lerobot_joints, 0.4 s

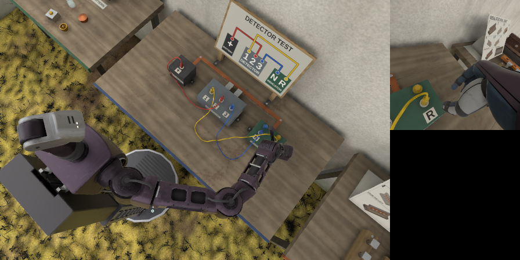R joints 72 61 -85 67 52 -52 87, 590 -473 173, 23 16 -96, 51 -86 -2, 15, tips 13 20 105, 13 58 106, 6 36 62, -8 34 56, -18 33 50. Torso joints 769. Base. Camera 178 -332 1204, 21 17 -96, 67 -74 1
{"j1.pos": 72.0, "j2.pos": 61.3, "j3.pos": -85.5, "j4.pos": 67.4, "j5.pos": 52.0, "j6.pos": -52.1, "j7.pos": 86.8, "grip.pos": 18, "thumb_x.pos": 12.9, "thumb_y.pos": 20.0, "thumb_z.pos": 104.7, "index_x.pos": 13.1, "index_y.pos": 58.4, "index_z.pos": 105.5, "middle_x.pos": 5.5, "middle_y.pos": 36.5, "middle_z.pos": 62.0, "ring_x.pos": -8.4, "ring_y.pos": 33.8, "ring_z.pos": 55.6, "little_x.pos": -18.2, "little_y.pos": 33.2, "little_z.pos": 49.7, "t1.pos": 769.0, "forward.pos": 0.0, "left.pos": 0.0, "turn_left.pos": 0.0}

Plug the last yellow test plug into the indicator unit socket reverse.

{"j1.pos": 78.4, "j2.pos": 76.7, "j3.pos": -83.9, "j4.pos": 86.0, "j5.pos": 55.6, "j6.pos": -61.0, "j7.pos": 84.1, "grip.pos": 18, "thumb_x.pos": 13.1, "thumb_y.pos": 19.4, "thumb_z.pos": 104.6, "index_x.pos": 13.0, "index_y.pos": 58.2, "index_z.pos": 105.5, "middle_x.pos": 5.5, "middle_y.pos": 36.7, "middle_z.pos": 61.3, "ring_x.pos": -8.4, "ring_y.pos": 33.8, "ring_z.pos": 55.8, "little_x.pos": -18.0, "little_y.pos": 33.3, "little_z.pos": 49.3, "t1.pos": 768.7, "forward.pos": 0.0, "left.pos": 0.1, "turn_left.pos": 0.0}
